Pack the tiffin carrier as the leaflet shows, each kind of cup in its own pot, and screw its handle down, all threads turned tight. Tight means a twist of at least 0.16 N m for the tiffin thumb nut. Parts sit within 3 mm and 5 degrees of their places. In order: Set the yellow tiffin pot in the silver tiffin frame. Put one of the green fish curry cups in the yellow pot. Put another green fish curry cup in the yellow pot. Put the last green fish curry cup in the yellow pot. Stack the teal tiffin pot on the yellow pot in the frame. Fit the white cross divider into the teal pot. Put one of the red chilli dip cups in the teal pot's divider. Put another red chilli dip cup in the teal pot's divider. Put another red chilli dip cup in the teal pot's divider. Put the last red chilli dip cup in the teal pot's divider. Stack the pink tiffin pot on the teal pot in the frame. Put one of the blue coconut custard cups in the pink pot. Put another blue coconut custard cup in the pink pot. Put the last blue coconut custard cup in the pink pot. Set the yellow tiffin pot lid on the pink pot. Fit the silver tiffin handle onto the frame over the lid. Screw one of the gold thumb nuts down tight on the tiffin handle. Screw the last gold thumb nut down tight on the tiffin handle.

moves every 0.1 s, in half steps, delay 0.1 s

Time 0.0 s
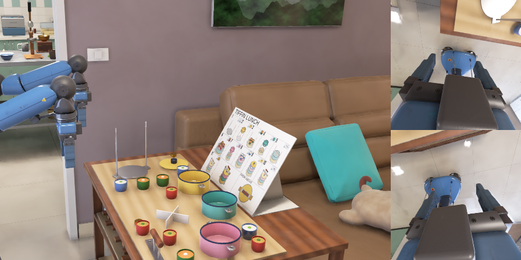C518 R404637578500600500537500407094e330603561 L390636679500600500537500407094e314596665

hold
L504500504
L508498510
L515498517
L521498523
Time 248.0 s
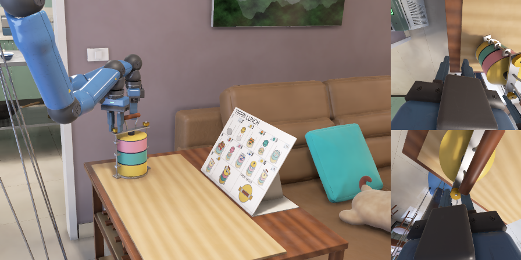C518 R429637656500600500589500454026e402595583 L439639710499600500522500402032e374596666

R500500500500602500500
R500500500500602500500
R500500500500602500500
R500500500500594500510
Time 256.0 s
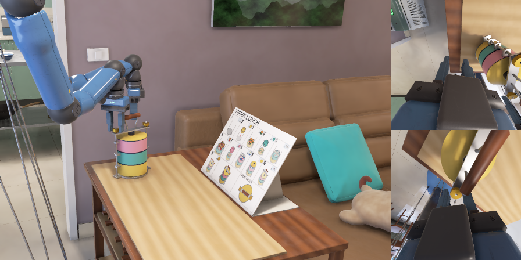C518 R429636656500600500599500490033e402595583 L439639710499600500522500402032e374596666

R500500500500540500500
R500500500500582500500
R500500500500598500500
R500500500500602500500
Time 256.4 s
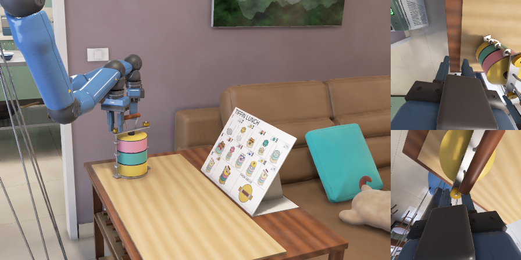C518 R429636656500600500584500446027e402595583 L439639710499600500522500402032e374596666

R500500500500602500500
R500500500500600500500
R500500500500600500500
R500500500500594500510
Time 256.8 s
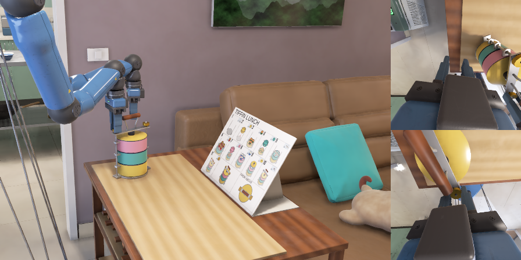C518 R429636656500600500532500405027e402595583 L439639710499600500522500402032e374596666

R500498500500558500505
R500498500500514500500
R500500500500460500500
R500500500500418500500
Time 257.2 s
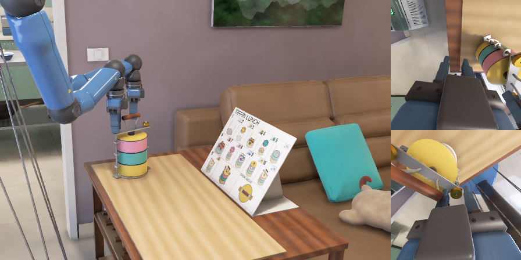C518 R429636656500600500503500400034e402595583 L439639710499600500522500402032e374596666

R500500498500402500500
R500500498500400500500
R498500500500398500500
R498498500500398500500
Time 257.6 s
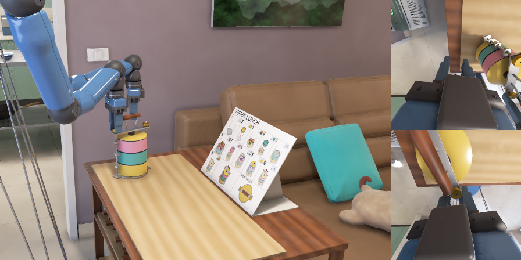C518 R429636656500600500569500428032e402595583 L439639710499600500522500402032e374596666

R500498500500398500500
R500500500500406500500
R500500500500442500500
hold
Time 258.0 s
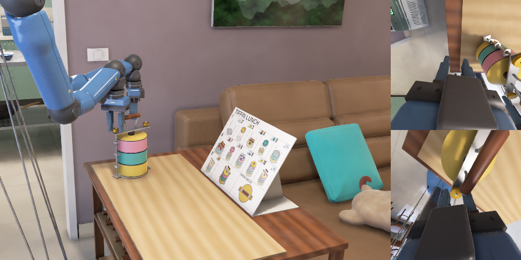C518 R429636656500600500600500490032e402595583 L439639710499600500522500402032e374596666

hold
R500500500500500498500
hold
hold
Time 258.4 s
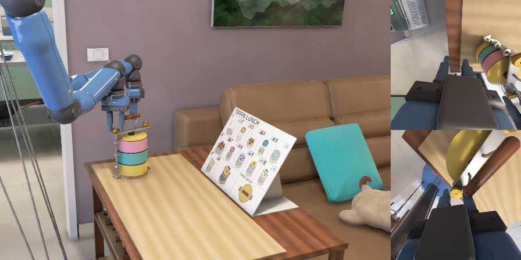C518 R429636656501600500600499494032e402595583 L439639710499600500522500402032e374596666

R500498500500502502487
R498498500500510502500
R500500500500544500500
R500500498498580500500
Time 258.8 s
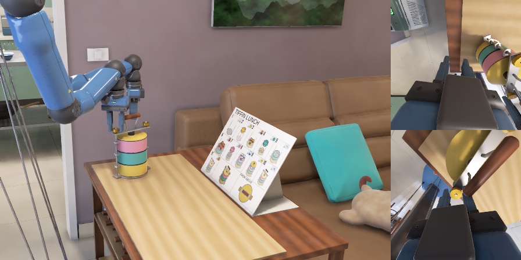C518 R429636656500600500599500486029e402595583 L439639710499600500522500402032e374596666

R500500498500598500500
R500500498500600500500
R498500500500602500500
R498500500500602500500
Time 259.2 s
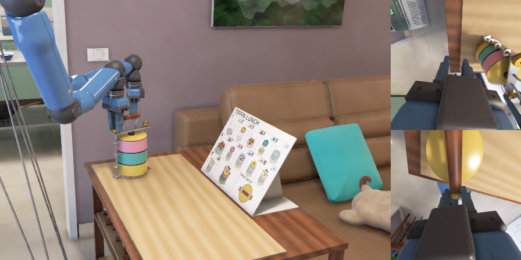C518 R429636656500600500565500424027e402595583 L439639711499600500522500402032e374596666

R498500500500600500500
R498500500500594500510
R498500500500558500505
R498500500500512502500
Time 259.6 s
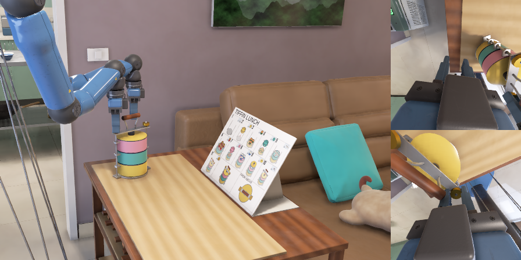C518 R429636656500600500498500400031e402595583 L439639710499600500522500402032e374596666

R498500500500460500500
R500498500500420500500
R500498500500402500500
R502500500500398500500
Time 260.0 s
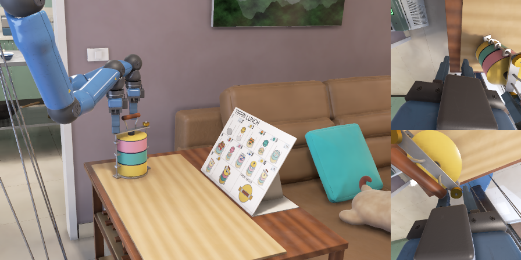C518 R429636656500600500537500407032e402595583 L439639711499600500522500402032e374596666

R500500498500398500500
R500500500500400500500
R500500500500400500500
R500498500500406500487
